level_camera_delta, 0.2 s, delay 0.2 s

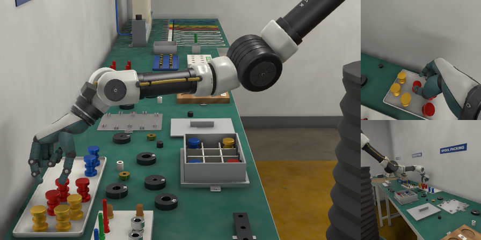R -265 469 927, -3 90 -44, -100 -2 2, 17, tips 15 24 124, 15 70 125, 6 44 74, -10 40 66, -21 39 59. Base. Camera 551, 0 35 94, 100 0 0

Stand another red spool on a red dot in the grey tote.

R501507501500500500504t500495500i500504500m500500500r500500500l500500500 B500500500
